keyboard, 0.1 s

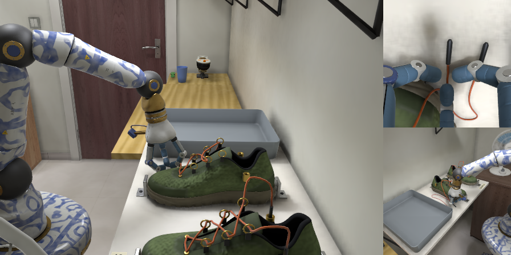R -64 467 849, 19 98 -6, 74 -10 67, 16, tips 0 -16 133, 13 8 132, -14 7 132. Base. Camera 1567, 0 37 93, 100 -1 0

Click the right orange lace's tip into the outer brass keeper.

-
